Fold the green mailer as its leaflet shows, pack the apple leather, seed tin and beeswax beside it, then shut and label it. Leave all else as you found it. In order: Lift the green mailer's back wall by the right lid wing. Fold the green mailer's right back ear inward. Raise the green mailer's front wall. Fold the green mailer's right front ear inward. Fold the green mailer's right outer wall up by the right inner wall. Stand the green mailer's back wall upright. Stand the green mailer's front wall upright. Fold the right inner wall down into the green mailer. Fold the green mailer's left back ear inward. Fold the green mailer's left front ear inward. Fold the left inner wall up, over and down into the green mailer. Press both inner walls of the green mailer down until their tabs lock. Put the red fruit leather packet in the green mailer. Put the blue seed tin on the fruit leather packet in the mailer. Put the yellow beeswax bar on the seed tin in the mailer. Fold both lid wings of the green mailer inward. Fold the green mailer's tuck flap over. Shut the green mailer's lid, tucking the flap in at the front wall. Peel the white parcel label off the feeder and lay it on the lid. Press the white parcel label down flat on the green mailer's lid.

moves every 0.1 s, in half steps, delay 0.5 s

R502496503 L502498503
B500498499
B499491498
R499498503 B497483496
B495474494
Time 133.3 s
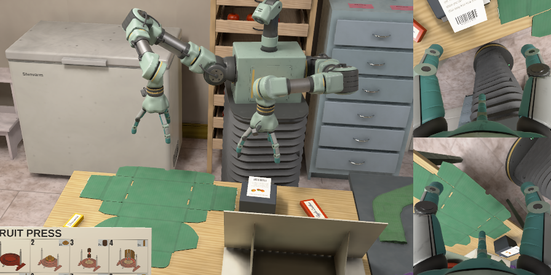C531 R463744671500600500600500507142t500418647i571541647m429541647e442665735 L557748649500600500400500493142t500582647i571459647m429459647e625688667

B494466492
B492458490
B491452488
B490447487
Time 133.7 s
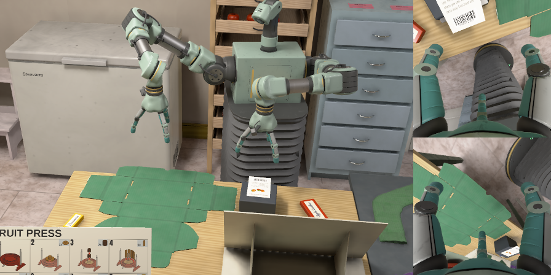C531 R461743671500600500600500506142t500418647i571541647m429541647e441665736 L555748649500600500400500494142t500582647i571459647m429459647e624688667

B490443486
B489440485
B489439485
B489438485
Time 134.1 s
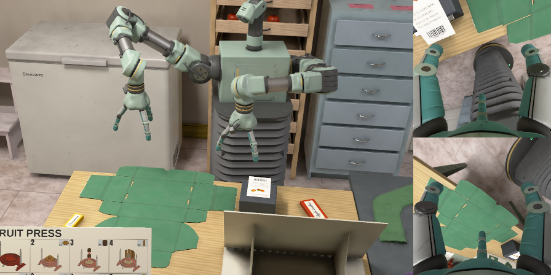C531 R442744676500600500600500504142t500418647i571541647m429541647e426665741 L536748651500600500400500496142t500582647i571459647m429459647e607688668

B489438485
B489440485
B489444486
B490448487
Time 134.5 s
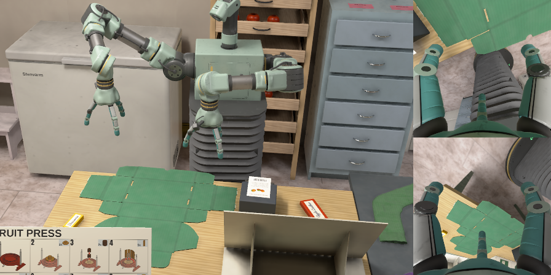C531 R413744685500600500600500499142t500418647i571541647m429541647e401665750 L506748656500600500400500501142t500582647i571459647m429459647e579688669

L506496501 B492453488
B493459490
B494467492
B496475494
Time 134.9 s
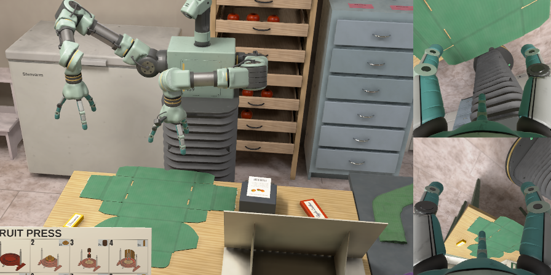C531 R383744695500600500600500495142t500418647i571541647m429541647e374665761 L475748662500600500400500505142t500582647i571459647m429459647e548688672

B497483496
B498492498
hold
hold
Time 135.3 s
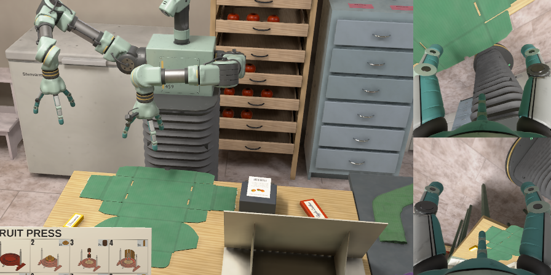C531 R361744704500600500600500492142t500418647i571541647m429541647e353665770 L452748668500600500400500508142t500582647i571459647m429459647e525688676

hold
hold
hold
hold
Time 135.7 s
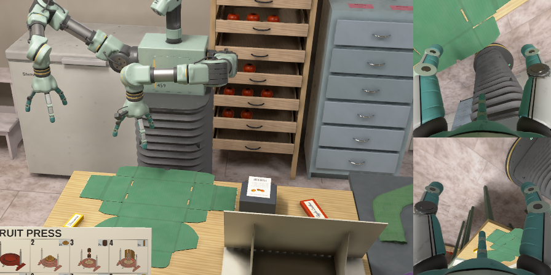C531 R355744707500600500600500491142t500418647i571541647m429541647e345664774 L445748670500600500400500510142t500582647i571459647m429459647e516688677

hold
hold
Rt500502501i499500500m501500500
Rt500524508i489495505m510494505
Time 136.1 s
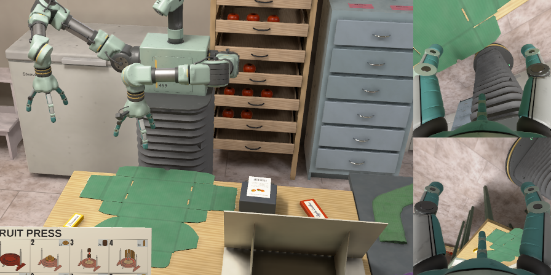C531 R355744707500600500600500491142t500418647i571541647m429541647e345665774 L445748670500600500400500510142t500582647i571459647m429459647e515688677

Rt500557510i469485510m529483510
Rt500585498i457479510m541476510
Rt500591478i457479505m542475505
Rt500561476i465482500m534480500
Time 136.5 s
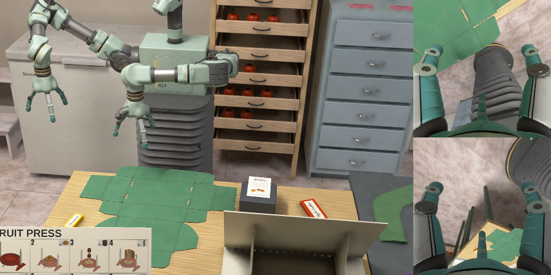C531 R355744707500600500600500491142t500418647i571541647m429541647e345665774 L445748670500600500400500510142t500582647i571459647m429459647e515688677

Rt500530483
Rt500510492i492496499m507495499
Rt500499501i494496495m505497495
Rt500489507i496495482m505497483
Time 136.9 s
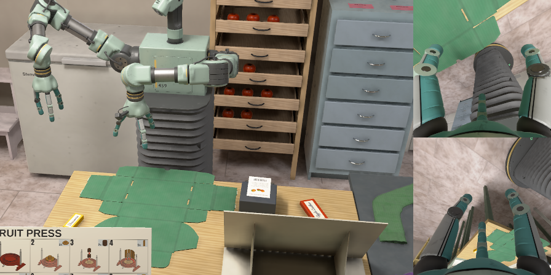C531 R355744707500600500600500491059t500485655i541527657m458524657e345665774 L445748670500600500400500510142t500582647i571459647m429459647e515688677

Rt500477512i497494463m503499463
Rt500472513i505499461m497502458
Rt500479508i508503470m493505470
Rt500482508
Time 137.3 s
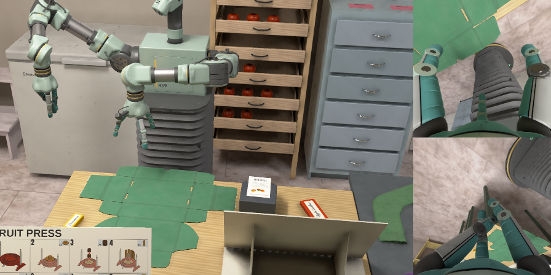C531 R355744707500600500600500491030t500530633i515513656m483509656e345665774 L445748670500600500400500510142t500582647i571459647m429459647e515688677

Rt500494501i503503493m497503497
Ri502501497m499501498
hold
R498496501m500500498
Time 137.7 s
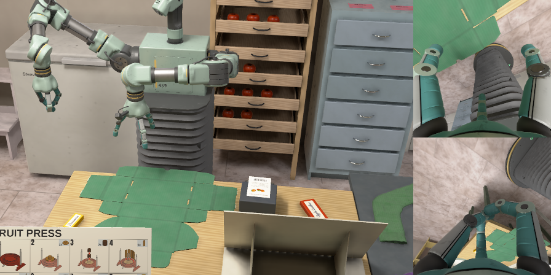C531 R355744707500600500600500491012t500512642i514506621m486506619e345665774 L445748670500600500400500510142t500582647i571459647m429459647e515688677

R494496499496502498500
R491496497492506498500
R484496494488508496500e480532518
R478494488484510494500e474544522
R470494484480512491500e468556528
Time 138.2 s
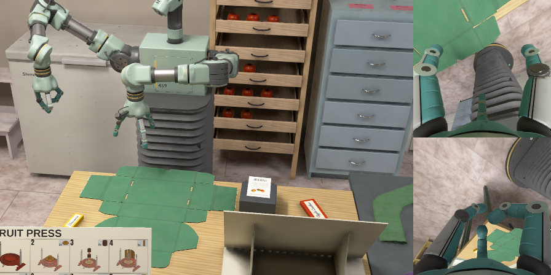C531 R355744707500600500600500491009t500500646i516509608m484510609e345665774 L445748670500600500400500510142t500582647i571459647m429459647e515688677

R467496479476514489500e466566529
R464498474473516489500e464578528
R462500467471518485500e461590525
R463502462470518484500e462602518
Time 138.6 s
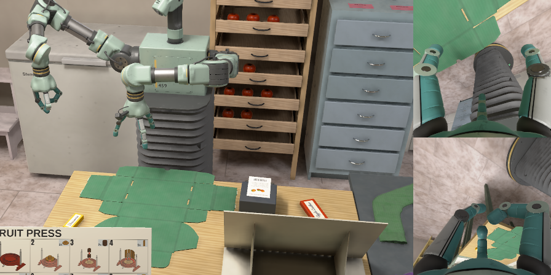C531 R354743706501600497599499488009t500500646i517509608m484510608e344667776 L445748670500600500400500510142t500582647i571459647m429459647e515688677

R467504452469518482500e462614508
R472508442468518480500e465622494
R479512430469518477500e469628477
R489520421472516475500e473632455
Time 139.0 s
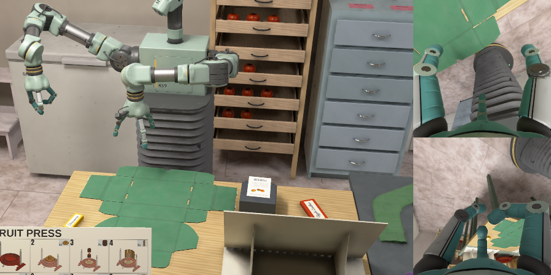C531 R348743702506599485598491482009t500500646i517509608m484510608e339676781 L445748670500600500400500510142t500582647i571459647m429459647e515688677

R507532412477514472500
R526548404488512470500e488634412
R548560395496510469500e501628392
R573562385502506470500e513612370
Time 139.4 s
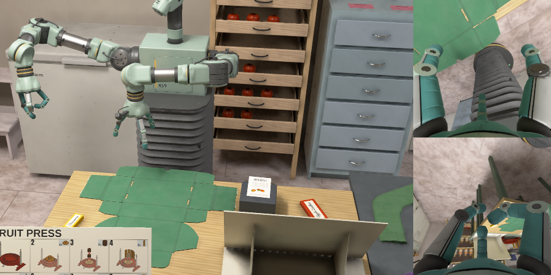C531 R343744694514594468594477475009t500500646i517509608m484510608e333693784 L445748670500600500400500510142t500582647i571459647m429459647e515688677

R597556377507500474500e527594354
R616544374510496482500e538572346
R629532375513494487500e550550339
R641520379514490493500e561526336 L502498503
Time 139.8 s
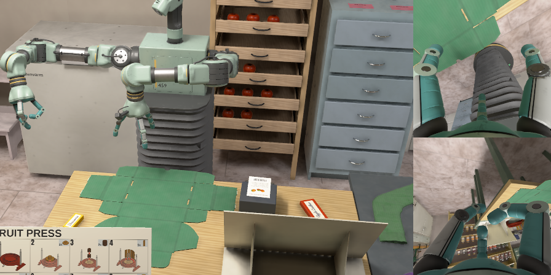C531 R342749680524586454587460471009t500500646i517509608m484510608e330714776 L445748670500600500400500510142t500582647i571459647m429459647e515688677

R647508388516490499500e568502341
R649496398514488507500
R646484410513490513500
R640474421512490518500e587462369
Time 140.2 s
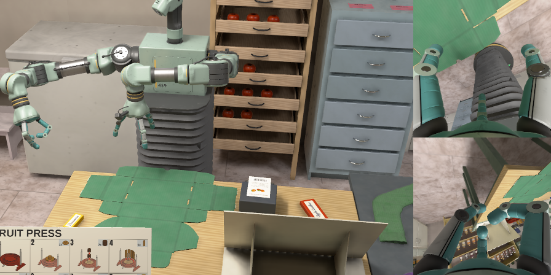C531 R355759661537582456579448468009t500500646i517509608m484510608e333730755 L445748670500600500400500510142t500582647i571459647m429459647e516688677

R630466432509492521500e587448381
R617462441506494524500e587442396
R603460452504496524500e580440414
R589458461502498525500
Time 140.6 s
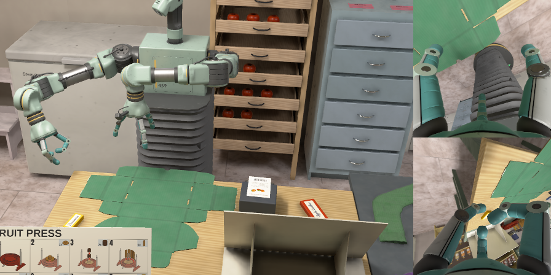C531 R378762643541585466579449468009t500500646i517509608m484510608e343733729 L445748670500600500400500510142t500582647i571459647m429459647e515688677

R575460468501498523500
R562462474499498520500
R549468480498500516500
R536474486499500513500
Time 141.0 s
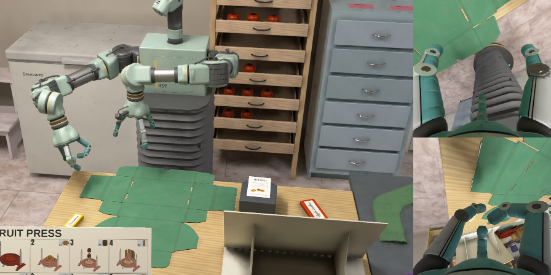C531 R399758631533590473586459469009t500500646i517509608m484510608e356725710 L445748670500600500400500510142t500582647i571459647m429459647e515688677

R526482493499500510500
R515488497499500506500
hold
R504496502
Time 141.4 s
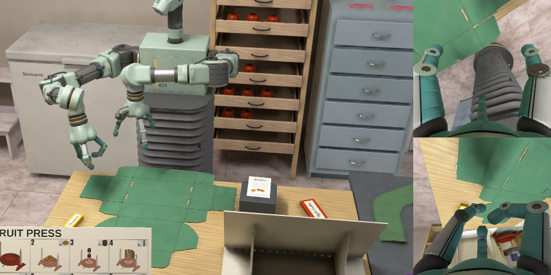C531 R412753625522594474591471470009t500500646i517509608m484510608e367716700 L445748670500600500400500510142t500582647i571459647m429459647e515688677

hold
hold
hold
hold
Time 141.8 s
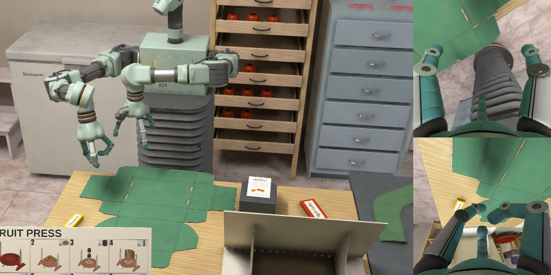C531 R416750623516595474592476470009t500500646i517509608m484510608e372713696 L445748670500600500400500510142t500582647i571459647m429459647e515688677

R503494505
hold
R503494505
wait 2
L507500500500494500500t500499500i499501500m501501500
R502506499 L532508491498468504500t500491500i492505500m508505500
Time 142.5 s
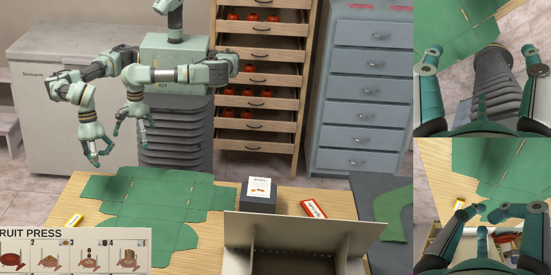C531 R417749623516595474592476470009t500500646i517509608m484510608e373713696 L445748670500600500400500510142t500582647i571459647m429459647e515688677

R502514496 L561520480497440507500t500488500i490506500m510506500
R503522493 L581528471497416509500t500489500i490505500m510506500
R503524493 L588534467496404512500t500492500i491505500m509505500
R501526494 L582534465496400512500t500494500i490505500m510505500
R499526496 L576534463495400510500t500495500i490506500m510505500
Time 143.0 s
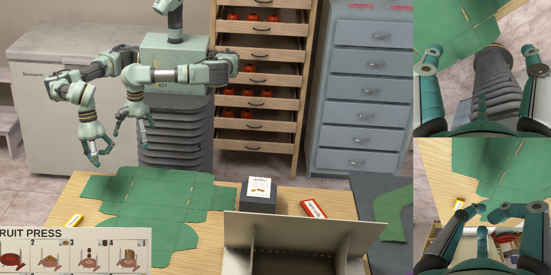C531 R417749623516595474592476470009t500500646i517509608m484510608e372712696 L445748670500600500400500508142t500581647i570460647m430460647e515688677

R499524496 L571534459495400510500t500495500i491505500m509505500
R501524494 L566534455495398510500t500493500i497502500m503502500e565552498
R501526494 L562534448496398512500t500492500i497502500m503502500e557556499
R501526494 L557534444499398513500t500501500i496503500m504503500
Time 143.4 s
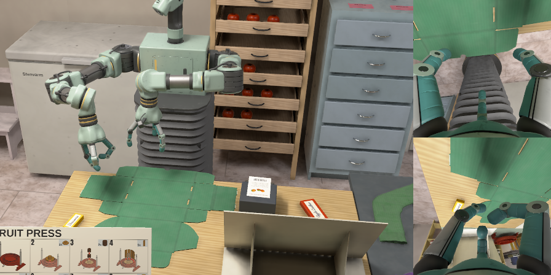C531 R417753622516595474592476470009t500500646i517509608m484510608e373714696 L457753665495600497407495464118t500568647i558467647m442467647e528693675

R500526493 L551530438503396515500t500490500i480512498m520512498
R500524493 L544526436505394518500t500497500i499500500m501500500
R498526494 L540522429509390521500t500491499i494503499m506503499
R498524494 L538520423511390524500t500501499i510494500m490494500
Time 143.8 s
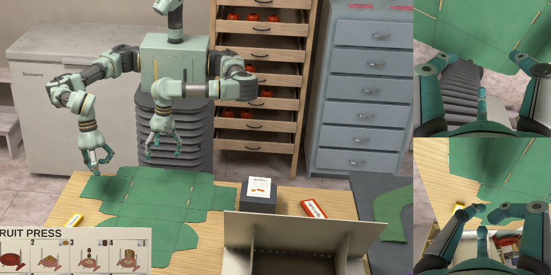C531 R416757620516595474592476470009t500500646i517509608m484510608e373717696 L468759658493599491440488420100t500560647i549472647m451472647e541700674

R498524494 L540518414514388525500
R501526494 L543516408513388527500t500503500
R501526494 L545514401513388527500
R501526494 L551512395512388526500
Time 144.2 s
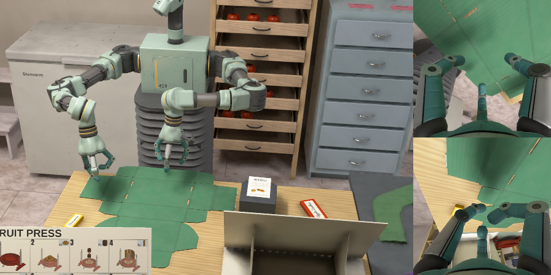C531 R416762619516595474592476470009t500500646i517509608m484510608e374720695 L476764648490599487495487401081t500554647i540477647m460477647e549708674

R501524494 L557512389512388526500
R499526496 L563512385512388526500
R499526496 L571512382513388527500
R498526494 L572514387512394526500
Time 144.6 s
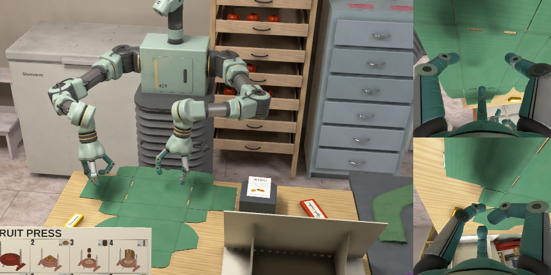C531 R416766618516595474592476470009t500500646i517509608m484510608e375722695 L482767633484598487555498416093t500554646i547473646m453473646e553716675

R499534496 L556528418509424518500
R500544500 L534540457504456509500
R501546502 L513544487
R499536503 L503536498
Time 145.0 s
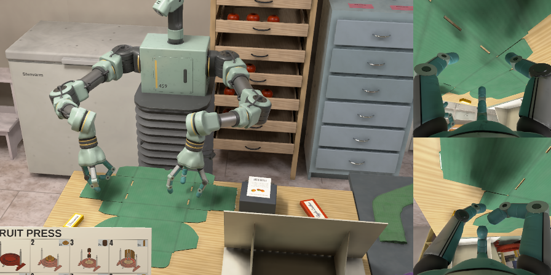C531 R416771616516595474592476470009t500500646i517509608m484510608e376725695 L491769615480596483593513464094t500555646i547472646m453472646e553722675

R499522503 L501522502
hold
hold
hold
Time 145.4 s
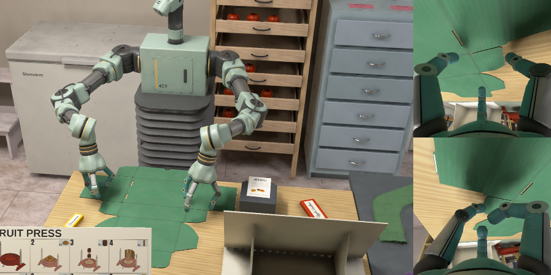C531 R416777615516595474592476470009t500500646i517509608m484510608e377728695 L499775602478595479597523505094t500555646i547472646m453472646e549725675

hold
hold
Lt500501500
R501498502 Lt500501501
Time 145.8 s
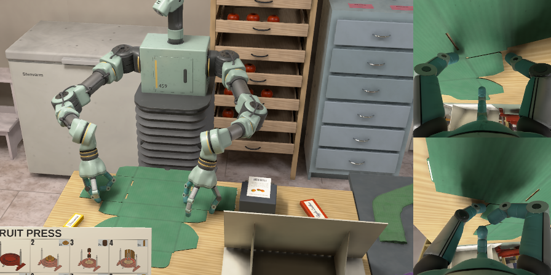C531 R416781616516595474592476470009t500500646i517509608m484510608e377731695 L500778602479595478597523506093t500554646i547472646m453472646e549728675

hold
Lt500502501
Rt500499501
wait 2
R499498513 L499502517
R497498528500498500500 L497500533
R494498549 L496500555501498502500
R492498565500496500500 L494500575
R490498576 L492500586501496502500t500501500
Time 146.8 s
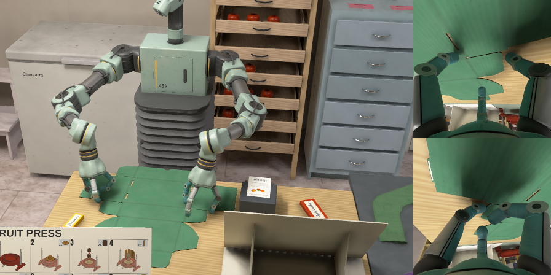C531 R416781616516595474592476470009t500500646i517509608m484510608e377731695 L499778602479595478597523506094t500555647i547472646m453472646e549728675

R491498578 L492502591
R493498569500498500500 L493502581
R493496552 L492498565
R493480514 L492482543
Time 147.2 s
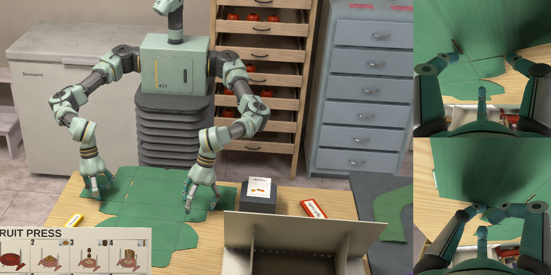C531 R415781620516595474593476471009t500501646i517509608m484510608e374732697 L499778606479595478597523506094t500555647i547472646m453472646e552729676

R490464478498498497500 L486468530504496499500
R489460450492494491500 L467466538509490496500t500500499
R490470440484490482500 L443478559513484491500t500499499
R489484436475486476500 L423492579518478488500t500499500
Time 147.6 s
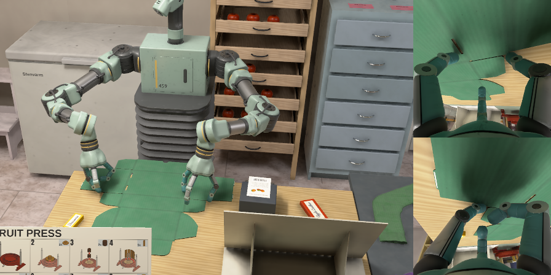C531 R414781631516595473593476472009t500500647i517509608m484510608e365734704 L498778619479595477597523508094t500556647i547472646m453472646e561731679

R488494434470484472500 L411502591521474484500
R489502436468484469500 L409504598523472485500
R489504436465482468500t500501500 L409506598522472483500
R489504436465484468500 L410508599523472485500
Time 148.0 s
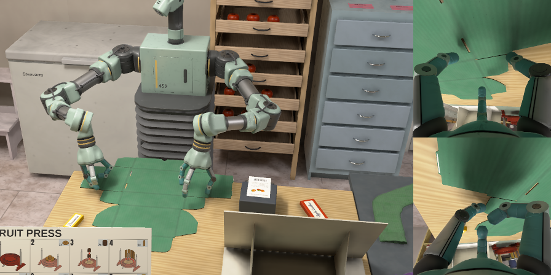C531 R412777628519594472593473475009t500500647i517509608m484510608e364732704 L495774625481596479597522512094t500556647i547472646m453472646e562730679

R490504433465484468500 L414508594523474485500
R491504434465484468500 L438506569517482489500
R493506438468484469500
R495504456476488478500
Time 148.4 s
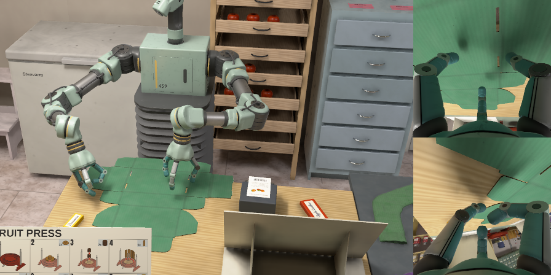C531 R411776617537584461589456488009t500500647i517509608m484510608e365737705 L481775639491599488596512527094t500555647i547472646m453472646e551727675

R501500476484494487500
L502496503
hold
hold
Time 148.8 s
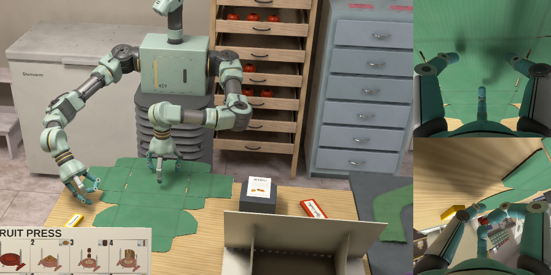C531 R410777606555568451580440506009t500500647i517509608m484510608e368744705 L468776653499600499592501540094t500555647i547472646m453472646e536727673

hold
hold
hold
L504496502
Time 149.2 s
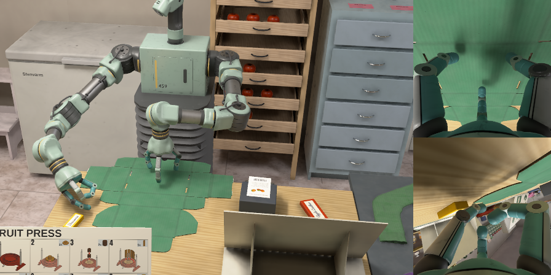C531 R410777601562559448574434515009t500500647i517509608m484510608e373746702 L467776653500600500591500541094t500555647i547472646m453472646e535727673

R502494503
hold
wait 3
R506500501 L504510502
R504502499 L504524502500498500500
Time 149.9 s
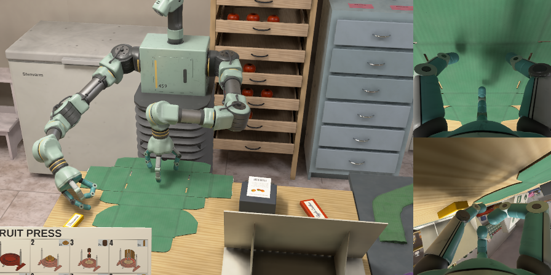C531 R409777601562558448574434515009t500500647i517509608m484510608e373747702 L467776654500600500591500541094t500555647i547472646m453472646e535727673

R506504498 L504532502
R506504498 L504532502497498499500
R505504497 L503520505489500502500e503530505
R505504497 L503510508481500503500e510524505
R505506497 L503510508475500502500
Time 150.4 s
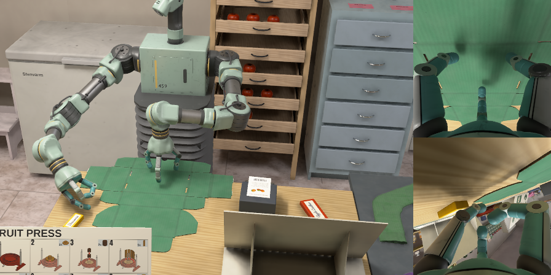C531 R410777601562558448574434515009t500500647i517509608m484510608e373747702 L467777654500600500591500541094t500555647i547472646m453472646e535727673

R508506497 L503510508472500501500i500500501
R518504495 L503510508479500501500m500500501
R528500496
R537498495
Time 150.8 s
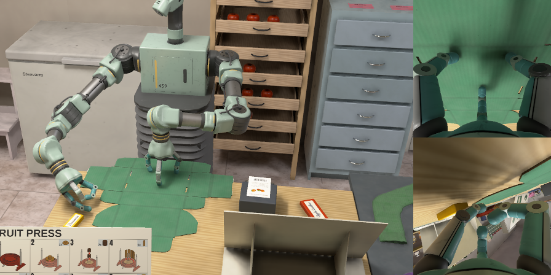C531 R410778600562558448574434515009t500500647i517509608m484510608e374747702 L468780654499600497591502541094t500555647i548473646m453473646e535730673

R542496494 L503510501
R544496495 L502512499511500498500i501500501m500499500
R542496494 L502514496521500496500
R529496498 L501518494528500496500
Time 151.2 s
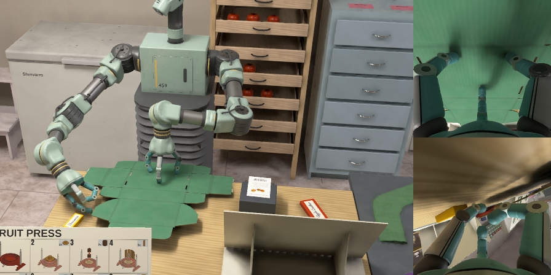C531 R412779599562558448574434515009t500500647i517509608m484510608e376747701 L468780654498599484591509541094t500555647i547473646m452473646e538732674

R516494499499500498500 L502520496527500497500
R508474505491498489500t500500499 L503522498519500497500
R505452511480494477500 L503520501
R501432521475488469500 Li501499501
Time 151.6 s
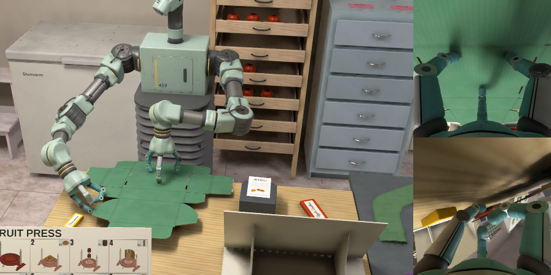C531 R418779598562558448574434515009t500500647i517509608m484510608e378747699 L468780654498599486591508541094t500555647i547473646m452473647e538732674

R498420530473482465500 Lt500499500
R500416543473478463500t500503498
R503414556473478463500t500504498 Lm500498502
R505416573476478463500 Li501498501
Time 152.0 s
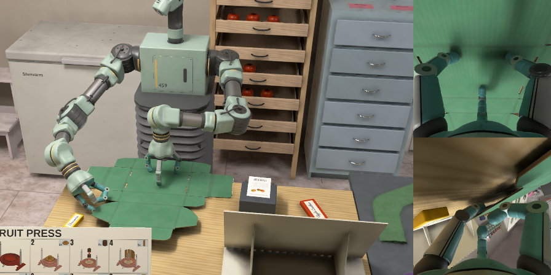C531 R421778598564556447572433516010t500499648i517509608m484510608e379748699 L468780654499600498591502541094t500555647i548473646m453473646e535731673

R506418589478476466500t500505497 Lm499498502
R509428606484474472500t500506497
R510440618489470479500
R514458627494470487500
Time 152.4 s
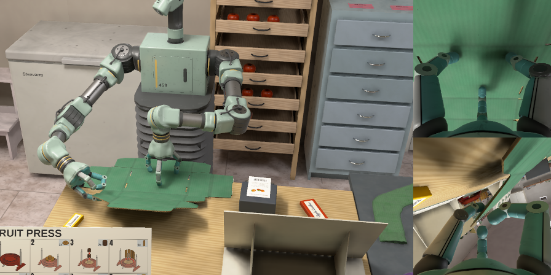C531 R421765603578534447556424533011t500497648i517509608m484510608e375752703 L468780653499600498591502541094t500555647i548473647m453473646e535731673

R513472626498472494500t500505497
R512484595t500504498
R507492548 Lm498497501
R501500483500502500500 Lt500499500i501497501
